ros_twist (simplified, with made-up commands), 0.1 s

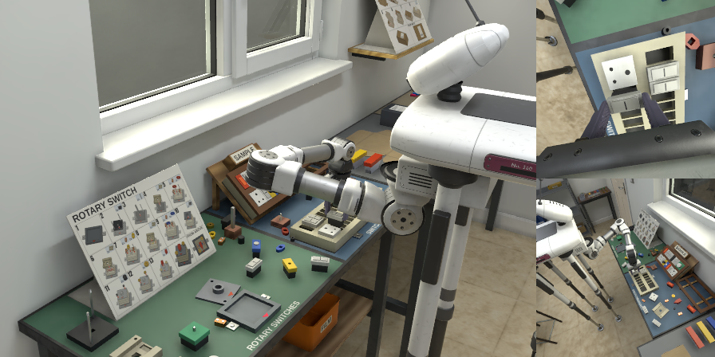R 507 -256 92, 0 0 -100, 100 -7 0, 54. Base. Camera -72 1303 971, 43 -80 -42, -88 -48 3

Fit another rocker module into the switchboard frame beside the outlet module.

twist: {linear: {x: 0.000, y: 0.000, z: -0.043}, angular: {x: 0.00, y: 0.00, z: 0.00}}
gripper: {position: 0.044}
cmd_vel: {linear: {x: 0.000, y: 0.000}, angular: {z: 0.00}}
